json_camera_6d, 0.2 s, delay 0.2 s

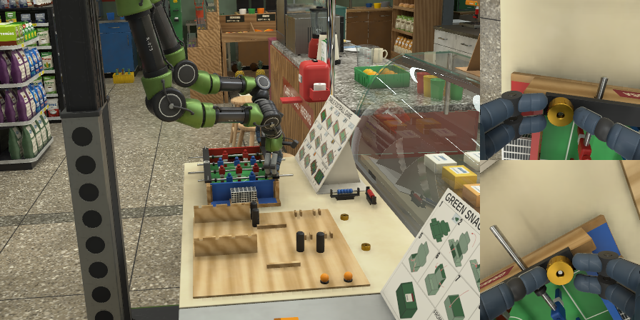R 120 49 2022, 3 96 29, -34 29 -90, 24, tips 0 -21 129, 12 20 130, -12 20 131. L 92 -61 2363, 3 95 31, 13 30 -94, 24, tips 0 21 129, 12 -20 131, -12 -20 130. Base. Camera 1559, -4 -95 -31
{"right": {"position": [0.120, 0.049, 2.022], "rotation": [0.942, 0.067, -0.330, -0.335, 0.289, -0.897], "gripper": 0.024, "thumb": [0.000, -0.021, 0.129], "index": [0.012, 0.020, 0.130], "middle": [-0.012, 0.020, 0.131]}, "left": {"position": [0.092, -0.061, 2.363], "rotation": [0.991, -0.070, 0.115, 0.131, 0.303, -0.944], "gripper": 0.024, "thumb": [0.000, 0.021, 0.129], "index": [0.012, -0.020, 0.131], "middle": [-0.012, -0.020, 0.130]}, "base": [0.000, 0.000, 0.000]}

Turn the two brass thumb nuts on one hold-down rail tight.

{"right": {"position": [0.120, 0.047, 2.022], "rotation": [0.758, -0.224, 0.613, 0.651, 0.203, -0.731], "gripper": 0.024, "thumb": [0.000, -0.021, 0.129], "index": [0.012, 0.020, 0.130], "middle": [-0.012, 0.020, 0.131]}, "left": {"position": [0.093, -0.061, 2.363], "rotation": [0.378, -0.299, 0.876, 0.925, 0.083, -0.371], "gripper": 0.023, "thumb": [0.000, 0.021, 0.129], "index": [0.012, -0.020, 0.130], "middle": [-0.012, -0.019, 0.130]}, "base": [0.000, 0.000, 0.000]}
